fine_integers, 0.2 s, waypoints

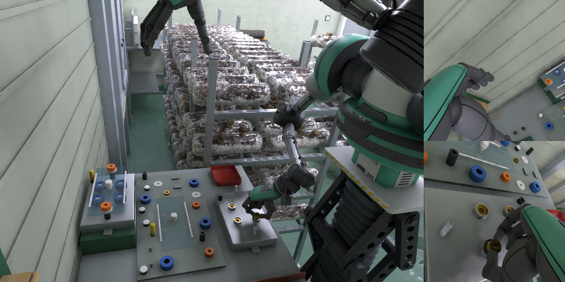R 258 -127 43, 0 1 -100, 79 -61 -1, 7, tips 17 31 106, 18 62 108, 7 45 63, -10 42 56, -22 42 51. L 533 -51 604, 0 0 -100, -100 0 0, 96, tips 15 12 123, 21 -106 124, 4 -106 125, -13 -107 122, -28 -104 102. Base. Camera 604 525 720, -22 -85 -48, -97 22 6
25780,-12661,4285,-28073,-13879,-54,724,1749,3124,10637,1780,6173,10816,664,4522,6256,-1013,4226,5621,-2196,4192,5112,53278,-5075,60442,22212,-22207,-49,9600,1504,1198,12309,2112,-10565,12424,395,-10619,12530,-1256,-10690,12154,-2812,-10440,10220,0,0,0

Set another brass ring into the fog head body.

25782,-12660,3951,-28076,-13874,-55,0,1771,3747,10302,1927,5456,10426,666,4525,6248,-1062,4176,5669,-2158,4198,5125,53284,-5089,60463,22213,-22207,-49,9600,1503,1197,12309,2112,-10565,12424,395,-10619,12530,-1256,-10691,12154,-2812,-10440,10220,12,-5,0
